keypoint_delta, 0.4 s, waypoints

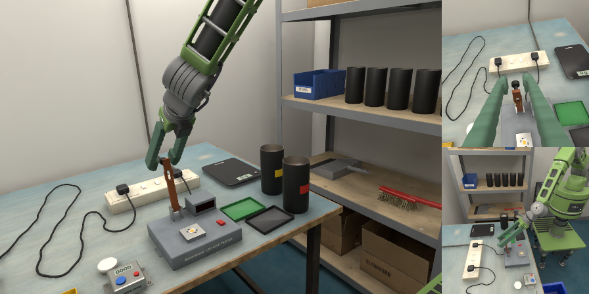R -182 296 778, -36 72 59, 85 0 52, 40. Camera 502, -2 33 94, 100 7 0

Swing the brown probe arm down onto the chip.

R500498501520502511482502488
